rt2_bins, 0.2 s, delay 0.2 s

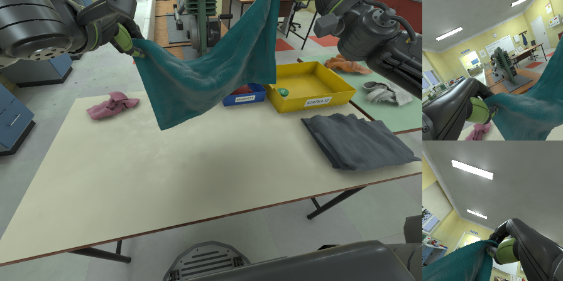R 580 -260 463, 88 40 -26, 28 -1 96, 0, tips 16 43 123, 22 56 126, 4 54 123, -12 50 122, -28 52 109. L 524 78 359, 48 -27 -84, -86 3 -50, 0, tips 16 -43 122, 21 -58 126, 4 -57 125, -12 -53 122, -28 -54 109. Base. Head -10 50. Camera 98 -14 519, 63 -11 -77, -17 -99 0

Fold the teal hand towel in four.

0 125 124 128 131 128 121 255 128 128 128 128 128 128 128 128 128 128 128 128 128 128 128 128 128 128 128 128 128 255 128 128 128 128 128 128 128 128 128 128 128 128 128 128 128 128 128 128 128 128
